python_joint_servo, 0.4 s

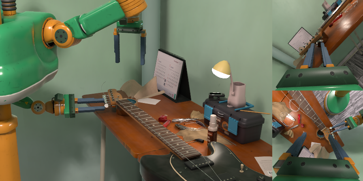R joints -3 116 14 114 118 -89 27, 286 -303 220, 0 0 -100, 0 100 0, 80. L joints 17 8 -81 70 -137 -25 -62, 307 -180 36, 46 -89 -1, -67 -34 -66, 22. Torso joints 706. Camera -1041 -788 585, 90 31 -32, 33 -94 -1
right.servo_j([-0.050, 2.026, 0.241, 1.982, 2.060, -1.548, 0.473])
right.gripper.move(0.080)
left.servo_j([0.303, 0.135, -1.406, 1.229, -2.383, -0.429, -1.091])
left.gripper.move(0.022)
torso.move(0.706)

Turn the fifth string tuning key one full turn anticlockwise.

right.servo_j([-0.053, 2.028, 0.243, 1.981, 2.060, -1.546, 0.472])
left.servo_j([0.287, 0.132, -1.371, 1.225, -2.459, -0.418, -1.270])
